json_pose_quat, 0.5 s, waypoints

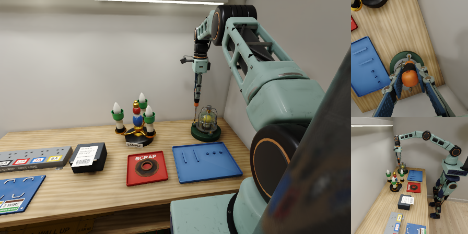R 712 -49 240, 0 0 -100, 99 -10 0, 31. Base. Camera -87 187 580, 85 -13 -51, -14 -99 2
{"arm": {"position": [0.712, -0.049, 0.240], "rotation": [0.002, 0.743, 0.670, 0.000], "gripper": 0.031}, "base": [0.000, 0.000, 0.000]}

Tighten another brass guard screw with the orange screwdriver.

{"arm": {"position": [0.710, -0.049, 0.229], "rotation": [0.002, 0.548, 0.836, 0.000], "gripper": 0.000}}
